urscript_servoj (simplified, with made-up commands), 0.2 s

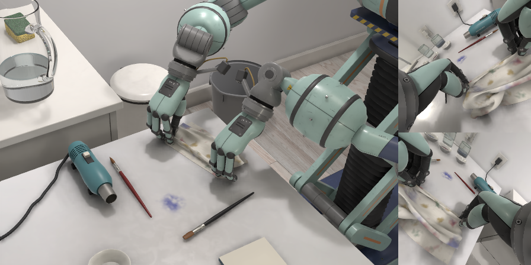R joints 49 32 -48 95 41 -73 25, 620 -136 15, 0 1 -100, 93 36 0, 0, tips 16 40 125, 22 52 126, 4 48 125, -13 47 122. L joints 62 17 -73 97 25 -96 81, 572 17 15, 1 0 -100, -98 -22 -1, 0, tips 19 -50 120, 22 -60 126, 4 -45 120, -12 -50 122. Torso joints 275. Camera 1090 647 786, -44 -63 -64, -84 54 5
right: servoj([0.8547, 0.5510, -0.8455, 1.6632, 0.7070, -1.2662, 0.4323])
right: rq_move(255)
right: set_thumb([0.016, 0.040, 0.125])
right: set_index([0.022, 0.052, 0.126])
right: set_middle([0.004, 0.048, 0.125])
right: set_ring([-0.013, 0.047, 0.122])
left: servoj([1.0773, 0.2970, -1.2826, 1.6995, 0.4442, -1.6720, 1.4206])
left: rq_move(255)
left: set_thumb([0.019, -0.050, 0.120])
left: set_index([0.022, -0.060, 0.126])
left: set_middle([0.004, -0.045, 0.120])
left: set_ring([-0.012, -0.050, 0.122])
set_torso([0.275])

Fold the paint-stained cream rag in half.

right: servoj([0.8642, 0.5512, -0.8428, 1.6725, 0.7140, -1.2857, 0.4365])
right: set_thumb([0.020, 0.083, 0.101])
right: set_index([0.018, 0.026, 0.113])
right: set_middle([0.005, 0.036, 0.119])
right: set_ring([-0.013, 0.048, 0.122])
left: servoj([1.0859, 0.2952, -1.2737, 1.7028, 0.4596, -1.6908, 1.4119])
left: set_thumb([0.020, -0.075, 0.105])
left: set_index([0.020, -0.033, 0.115])
left: set_middle([0.004, -0.044, 0.120])
left: set_ring([-0.012, -0.050, 0.121])
